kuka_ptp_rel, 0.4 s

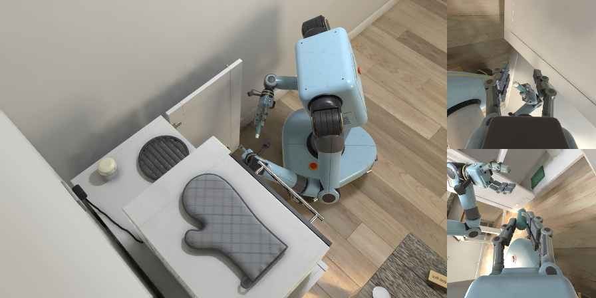R joints -5 -3 122 -111 79 -27, 350 -17 411, 23 93 -30, 45 -37 -81, 20. L joints 11 21 129 60 -84 66, 427 144 425, 22 -69 -69, 65 -42 63, 48. Torso joints 20. Camera 473 1041 2005, 3 -50 -87, -100 -3 -1

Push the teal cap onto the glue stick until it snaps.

R: GRIP(0.0)
L: PTP_REL {A1 11.73, A2 3.09, A3 -1.01, A4 -10.17, A5 -9.30, A6 -6.40}
